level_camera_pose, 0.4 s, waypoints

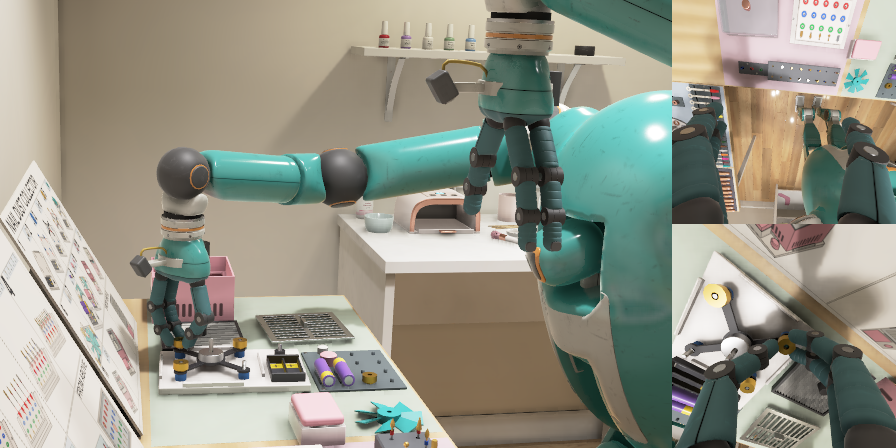R -199 438 1250, 0 100 1, -78 -1 62, 10, tips 0 -14 144, 12 13 146, -12 13 146. L 161 163 834, 0 100 0, -25 0 97, 126, tips 0 75 145, 12 -74 147, -12 -74 147. Base. Camera 481, 1 21 98, 100 -4 0
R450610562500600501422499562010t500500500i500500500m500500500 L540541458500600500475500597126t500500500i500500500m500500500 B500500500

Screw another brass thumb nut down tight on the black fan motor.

R450609562500600501499499600000t500511495i500492497m500490496
